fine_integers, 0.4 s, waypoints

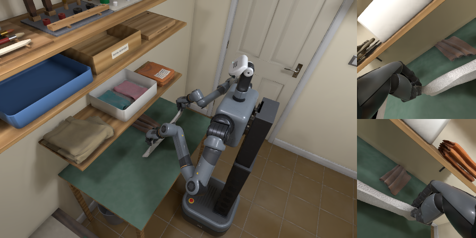R 450 -138 220, 4 -1 -100, 99 -14 5, 0, tips 16 34 123, 24 49 124, 6 49 126, -13 48 121. L 456 227 220, 4 -1 -100, -100 -9 -4, 0, tips 16 -41 123, 24 -57 126, 6 -56 126, -13 -48 121. Base. Camera -58 998 1365, 29 -64 -71, -88 -47 7
45045,-13820,21986,23482,20334,454,0,1594,3437,12267,2364,4905,12449,560,4880,12556,-1262,4764,12068,45647,22680,22026,-23021,21032,-586,0,1597,-4086,12328,2437,-5709,12554,560,-5607,12558,-1267,-4817,12085,0,0,0

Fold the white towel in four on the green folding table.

41482,-13677,19198,23878,21012,-636,0,2071,6472,10942,2165,2816,11450,560,3772,11914,-1289,4758,12070,42098,22745,19195,-23421,21723,635,0,2150,-7245,10713,2237,-3601,11520,560,-4413,11932,-1275,-4812,12086,2,1,-1
